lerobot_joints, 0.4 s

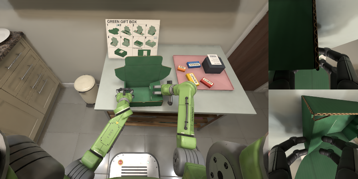R joints 9 -22 45 82 54 -93 -78, 541 -163 72, 51 36 -78, -21 93 29, 36, tips 19 -24 131, 18 29 133, -18 23 131, -18 -23 130. L joints -30 -33 47 79 -22 -55 -32, 537 63 61, 83 4 -55, -1 100 5, 5, tips 18 10 130, 18 -11 128, -18 -6 129, -18 4 129. Torso joints 730. Base. Head 0 57. Camera 96 -1 764, 54 0 -84, 0 -100 0
{"right_j1.pos": 9.2, "right_j2.pos": -21.9, "right_j3.pos": 45.4, "right_j4.pos": 82.2, "right_j5.pos": 54.0, "right_j6.pos": -92.8, "right_j7.pos": -78.3, "right_grip.pos": 29, "right_thumb_x.pos": 18.7, "right_thumb_y.pos": -23.8, "right_thumb_z.pos": 130.5, "right_index_x.pos": 18.4, "right_index_y.pos": 28.6, "right_index_z.pos": 133.3, "right_middle_x.pos": -18.4, "right_middle_y.pos": 22.7, "right_middle_z.pos": 130.7, "right_ring_x.pos": -18.4, "right_ring_y.pos": -22.7, "right_ring_z.pos": 130.4, "left_j1.pos": -29.7, "left_j2.pos": -33.4, "left_j3.pos": 47.0, "left_j4.pos": 79.2, "left_j5.pos": -22.3, "left_j6.pos": -55.4, "left_j7.pos": -32.2, "left_grip.pos": 4, "left_thumb_x.pos": 17.9, "left_thumb_y.pos": 9.7, "left_thumb_z.pos": 129.8, "left_index_x.pos": 18.4, "left_index_y.pos": -11.5, "left_index_z.pos": 127.6, "left_middle_x.pos": -18.4, "left_middle_y.pos": -6.5, "left_middle_z.pos": 129.1, "left_ring_x.pos": -18.4, "left_ring_y.pos": 3.7, "left_ring_z.pos": 128.7, "t1.pos": 730.5, "forward.pos": 0.0, "left.pos": 0.0, "turn_left.pos": 0.0, "pan.pos": 0.1, "tilt.pos": 57.3}

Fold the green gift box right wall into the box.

{"right_j1.pos": 0.6, "right_j2.pos": -29.5, "right_j3.pos": 38.5, "right_j4.pos": 93.0, "right_j5.pos": 28.3, "right_j6.pos": -65.3, "right_j7.pos": -79.5, "right_grip.pos": 24, "right_thumb_x.pos": 18.7, "right_thumb_y.pos": -23.3, "right_thumb_z.pos": 130.5, "right_index_x.pos": 18.4, "right_index_y.pos": 23.4, "right_index_z.pos": 131.6, "right_middle_x.pos": -18.4, "right_middle_y.pos": 22.5, "right_middle_z.pos": 130.7, "right_ring_x.pos": -18.4, "right_ring_y.pos": -22.7, "right_ring_z.pos": 130.3, "left_j1.pos": -29.3, "left_j2.pos": -32.6, "left_j3.pos": 46.2, "left_j4.pos": 77.7, "left_j5.pos": -22.0, "left_j6.pos": -55.0, "left_j7.pos": -32.4, "left_grip.pos": 0, "left_thumb_x.pos": 18.0, "left_thumb_y.pos": -6.2, "left_thumb_z.pos": 119.0, "left_index_x.pos": 18.4, "left_index_y.pos": 4.4, "left_index_z.pos": 116.9, "left_middle_x.pos": -18.4, "left_middle_y.pos": 19.9, "left_middle_z.pos": 111.7, "left_ring_x.pos": -18.4, "left_ring_y.pos": -19.7, "left_ring_z.pos": 111.4, "t1.pos": 729.6, "forward.pos": -0.1, "left.pos": -0.1, "turn_left.pos": 0.0, "pan.pos": 0.1, "tilt.pos": 57.3}
